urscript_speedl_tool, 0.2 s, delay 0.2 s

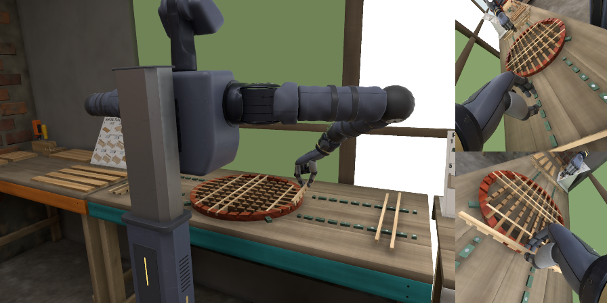R 273 406 1135, 0 100 -1, -87 0 50, 4, tips 15 36 124, 24 55 126, 6 55 125, -10 40 62, -21 38 55. L -264 355 1478, 0 100 0, -86 0 50, 24, tips 14 -27 124, 24 -66 126, 6 -66 125, -9 -40 66, -22 -39 59. Base. Camera 1269, -1 23 97, 100 4 0

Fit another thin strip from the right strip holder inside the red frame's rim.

speedl(in_tool([0.006, 0.270, 0.002, 0.01, 0.00, 0.00]), a=5) # right
rq_move(255) # right
set_thumb([0.000, 0.000, 0.000]) # right
set_index([0.000, 0.000, 0.000]) # right
set_middle([0.000, 0.000, 0.000]) # right
set_ring([0.000, 0.000, 0.000]) # right
set_little([0.000, 0.000, 0.000]) # right
speedl(in_tool([0.000, 0.000, 0.000, 0.00, 0.00, 0.00]), a=5) # left
rq_move(191) # left
set_thumb([0.000, 0.000, 0.000]) # left
set_index([0.000, 0.000, 0.000]) # left
set_middle([0.000, 0.000, 0.000]) # left
set_ring([0.000, 0.000, 0.000]) # left
set_little([0.000, 0.000, 0.000]) # left
set_base([0.000, 0.000, 0.00])
